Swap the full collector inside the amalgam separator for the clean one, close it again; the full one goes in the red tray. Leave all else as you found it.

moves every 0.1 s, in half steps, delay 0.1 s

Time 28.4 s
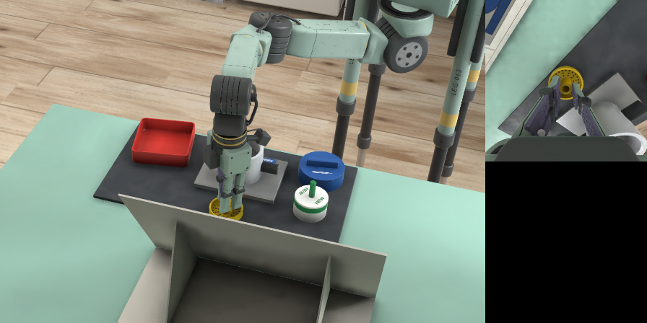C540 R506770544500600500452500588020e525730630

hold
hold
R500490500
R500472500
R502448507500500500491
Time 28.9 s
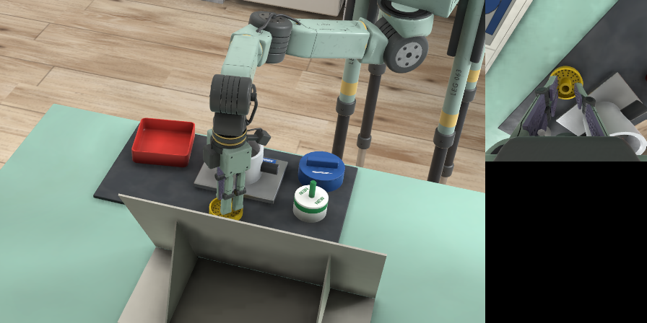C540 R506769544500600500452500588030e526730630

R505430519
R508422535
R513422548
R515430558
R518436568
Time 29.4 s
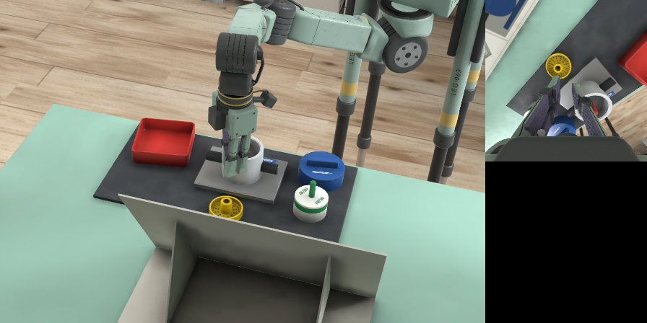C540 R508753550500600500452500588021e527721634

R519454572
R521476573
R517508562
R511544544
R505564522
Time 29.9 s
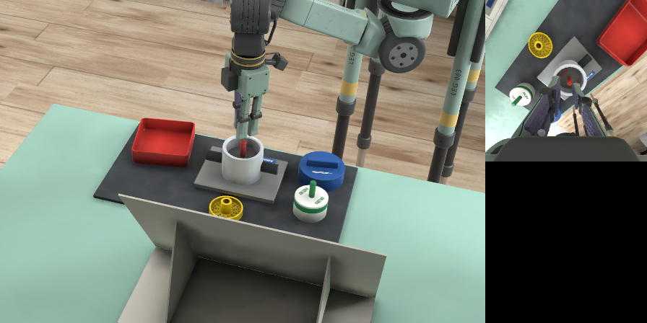C540 R513745569499600500452500588021e523717651

R501560508
R502544501
R500532500
R500520500
hold
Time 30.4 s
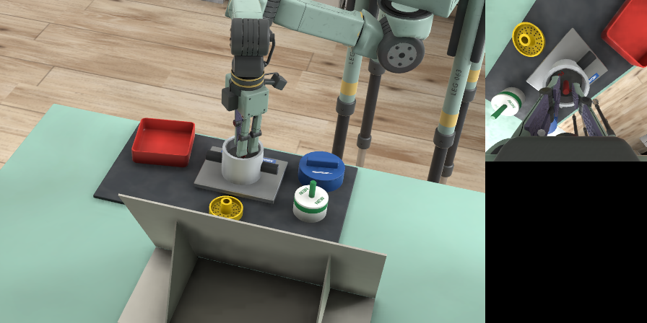C540 R514757571500600500452500588021e520724657

hold
hold
R500500500500500500479
hold
hold
hold
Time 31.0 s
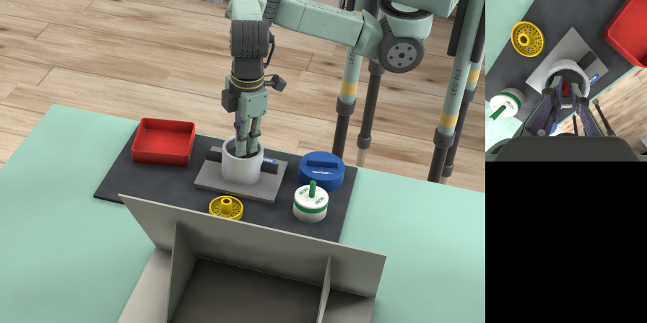C540 R514758571500600500452500588011e520724657

hold
hold
hold
hold
R500490500
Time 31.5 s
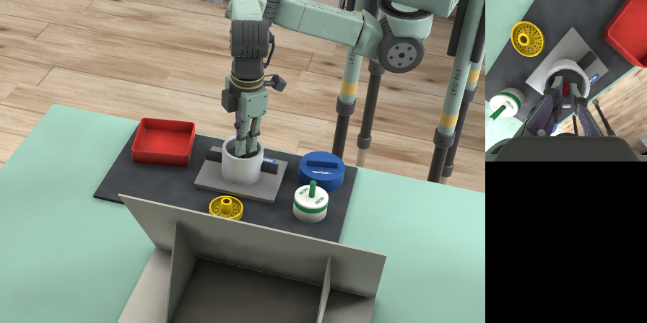C540 R514758571500600500452500588010e520724657

R500470500
R500450500
R500436500
R500432500
R502436501
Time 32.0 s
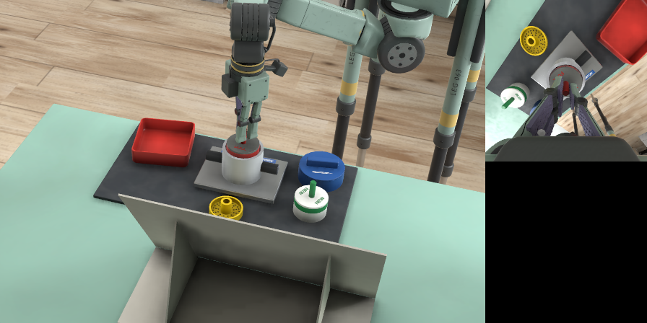C540 R514747571500600500452500588010e522720655

R491440505
R470452515
R446470526
R424490537
R414506544
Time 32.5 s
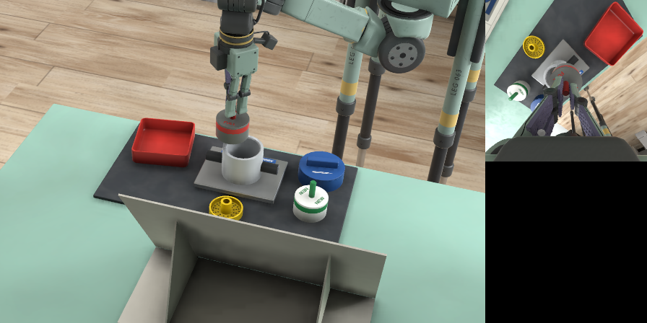C540 R508736574500600500452500588010e524714653

R411516544
R411524544
R411530544
R419532540
R424536537
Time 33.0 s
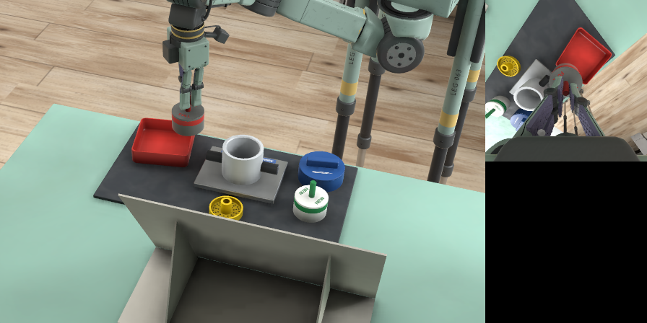C540 R485740586501600500452500588010e522717658

R445532528499500502500
R466526517
R484514508
hold
hold
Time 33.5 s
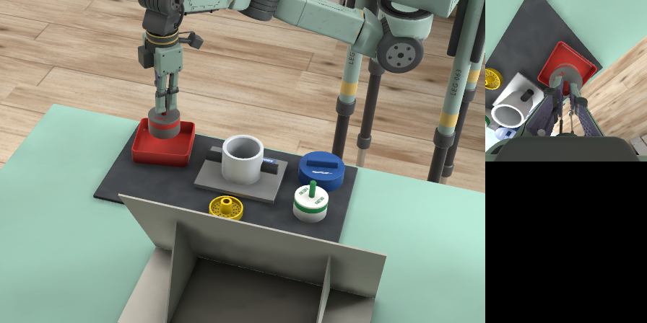C540 R472748592500600500452500588010e521721660

hold
hold
R501518498
R500536500
R500546500
R500540500e498510519
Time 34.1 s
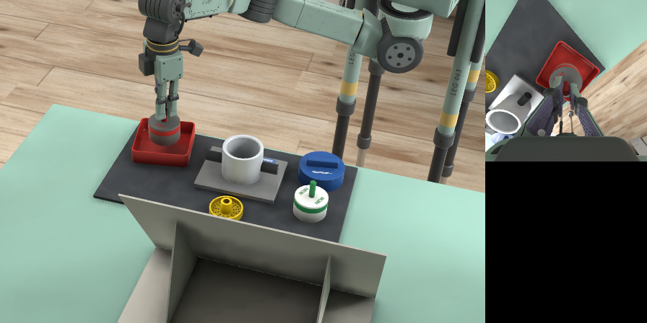C540 R472754592500600500452500588010e520724662

R502534501e500498516
R502520501e501494511
R499510502e501496506
R500502500
hold
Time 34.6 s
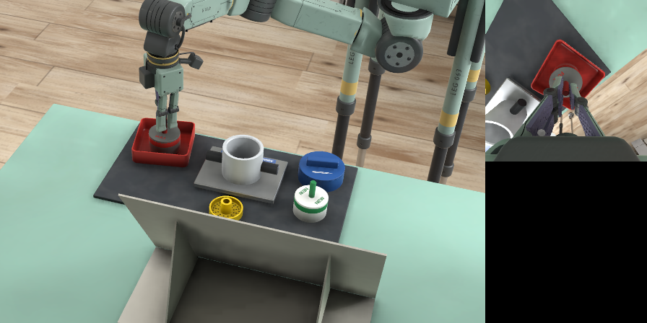C540 R472760592500600500452500588010e519724665

hold
R500502500500500500522
hold
hold
hold
hold
